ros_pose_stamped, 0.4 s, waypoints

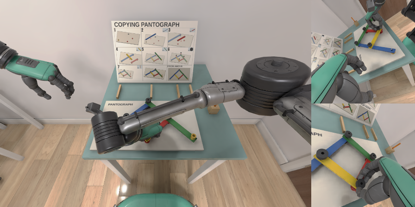R 356 35 59, 0 0 -100, 77 -64 0, 15, tips 15 31 124, 24 62 125, 6 62 124, -11 43 56, -22 42 51. L 451 334 163, -1 0 -100, -16 99 0, 50, tips 15 -14 124, 24 -80 125, 6 -80 126, -10 -40 66, -21 -39 59. Base. Head 0 40. Camera 156 1 473, 64 0 -77, 0 -100 0
right_pose: {position: {x: 0.3563, y: 0.0350, z: 0.0593}, orientation: {x: -0.907, y: -0.422, z: 0.002, w: 0.000}}
right_gripper: {position: 0.0155}
right_thumb: {thumb_x: 0.0146, thumb_y: 0.0314, thumb_z: 0.1238}
right_index: {index_x: 0.0242, index_y: 0.0617, index_z: 0.1249}
right_middle: {middle_x: 0.0056, middle_y: 0.0620, middle_z: 0.1243}
right_ring: {ring_x: -0.0105, ring_y: 0.0433, ring_z: 0.0556}
right_little: {little_x: -0.0220, little_y: 0.0416, little_z: 0.0510}
left_pose: {position: {x: 0.4515, y: 0.3336, z: 0.1635}, orientation: {x: 0.079, y: -0.997, z: -0.001, w: 0.003}}
left_gripper: {position: 0.0503}
left_thumb: {thumb_x: 0.0148, thumb_y: -0.0142, thumb_z: 0.1243}
left_index: {index_x: 0.0239, index_y: -0.0796, index_z: 0.1253}
left_middle: {middle_x: 0.0060, middle_y: -0.0795, middle_z: 0.1256}
left_ring: {ring_x: -0.0095, ring_y: -0.0403, ring_z: 0.0659}
left_little: {little_x: -0.0209, little_y: -0.0389, little_z: 0.0595}
base: {forward: 0.0000, left: 0.0000, turn_left: 0.000}
head: {pan: 0.001, tilt: 0.705}

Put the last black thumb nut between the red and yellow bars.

right_pose: {position: {x: 0.3565, y: 0.0346, z: 0.0588}, orientation: {x: -0.907, y: -0.422, z: 0.003, w: 0.000}}
right_gripper: {position: 0.0012}
right_thumb: {thumb_x: 0.0186, thumb_y: 0.0449, thumb_z: 0.1198}
right_index: {index_x: 0.0222, index_y: 0.0557, index_z: 0.1229}
right_middle: {middle_x: 0.0056, middle_y: 0.0554, middle_z: 0.1223}
right_ring: {ring_x: -0.0103, ring_y: 0.0428, ring_z: 0.0557}
right_little: {little_x: -0.0216, little_y: 0.0416, little_z: 0.0511}
left_pose: {position: {x: 0.4644, y: 0.2826, z: 0.1633}, orientation: {x: 0.095, y: -0.995, z: -0.003, w: 0.003}}
left_gripper: {position: 0.0370}
left_thumb: {thumb_x: 0.0149, thumb_y: -0.0212, thumb_z: 0.1243}
left_index: {index_x: 0.0239, index_y: -0.0722, index_z: 0.1254}
left_middle: {middle_x: 0.0060, middle_y: -0.0721, middle_z: 0.1255}
left_ring: {ring_x: -0.0095, ring_y: -0.0403, ring_z: 0.0660}
left_little: {little_x: -0.0207, little_y: -0.0389, little_z: 0.0594}
base: {forward: 0.0000, left: 0.0001, turn_left: 0.000}
